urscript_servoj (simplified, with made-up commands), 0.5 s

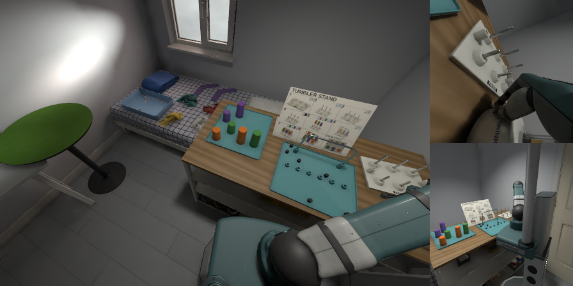R joints 61 54 88 -14 -37, 391 -625 49, -16 -47 -87, 84 -53 13, 0, tips 15 39 124, 18 50 125, 6 43 69. Torso joints 626. Base. Camera 13 188 770, 60 12 -79, 20 -98 0
servoj([1.0715, 0.9445, 1.5274, -0.2371, -0.6528])
rq_move(255)
set_thumb([0.015, 0.039, 0.124])
set_index([0.018, 0.050, 0.125])
set_middle([0.006, 0.043, 0.069])
set_torso([0.626])
set_base([0.000, 0.000, 0.0000])

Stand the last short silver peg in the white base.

servoj([1.0849, 0.9493, 1.5210, -0.2342, -0.6544])
set_thumb([0.016, 0.051, 0.118])
set_index([0.020, 0.042, 0.121])
set_middle([0.006, 0.044, 0.067])
set_base([0.000, 0.000, 0.0007])
